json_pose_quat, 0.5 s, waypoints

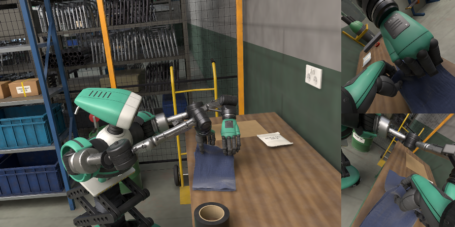R 554 125 90, -3 3 -100, -50 87 4, 4, tips 16 42 121, 20 61 125, 4 62 124, -13 60 122, -27 61 109. L 639 182 84, -1 0 -100, -50 86 0, 1, tips 18 -44 121, 21 -60 124, 4 -61 124, -12 -60 121, -28 -61 109. Camera 1200 -799 642, -62 72 -31, 77 63 -10
{"right": {"position": [0.554, 0.125, 0.090], "rotation": [0.008, 0.259, -0.966, -0.019], "gripper": 0.004, "thumb": [0.016, 0.042, 0.121], "index": [0.020, 0.061, 0.125], "middle": [0.004, 0.062, 0.124], "ring": [-0.013, 0.060, 0.122], "little": [-0.027, 0.061, 0.109]}, "left": {"position": [0.639, 0.182, 0.084], "rotation": [0.003, 0.260, -0.966, -0.001], "gripper": 0.001, "thumb": [0.018, -0.044, 0.121], "index": [0.021, -0.060, 0.124], "middle": [0.004, -0.061, 0.124], "ring": [-0.012, -0.060, 0.121], "little": [-0.028, -0.061, 0.109]}}

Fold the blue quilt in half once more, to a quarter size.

{"right": {"position": [0.549, 0.081, 0.176], "rotation": [0.016, 0.236, -0.971, -0.045], "gripper": 0.000, "thumb": [0.017, 0.056, 0.115], "index": [0.021, 0.050, 0.121], "middle": [0.004, 0.056, 0.122], "ring": [-0.013, 0.057, 0.122], "little": [-0.027, 0.059, 0.109]}, "left": {"position": [0.637, 0.133, 0.169], "rotation": [0.013, 0.239, -0.971, -0.025], "gripper": 0.000, "thumb": [0.018, -0.059, 0.115], "index": [0.021, -0.048, 0.121], "middle": [0.004, -0.056, 0.123], "ring": [-0.013, -0.057, 0.120], "little": [-0.028, -0.059, 0.109]}}
